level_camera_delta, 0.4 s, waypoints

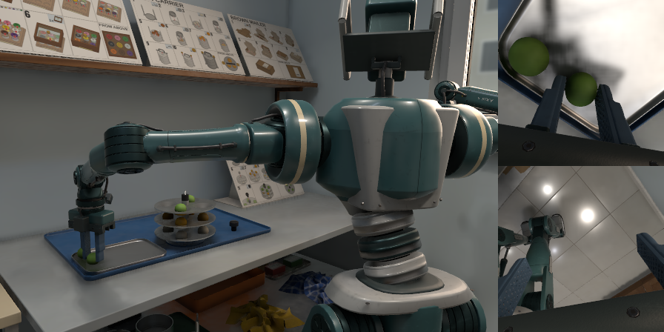R 602 149 1190, 0 100 0, 97 0 26, 110. L -398 389 954, 0 100 0, 93 0 -36, 32. Base. Camera 419, 0 15 99, 100 -2 0

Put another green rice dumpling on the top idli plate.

L504442504500498501497
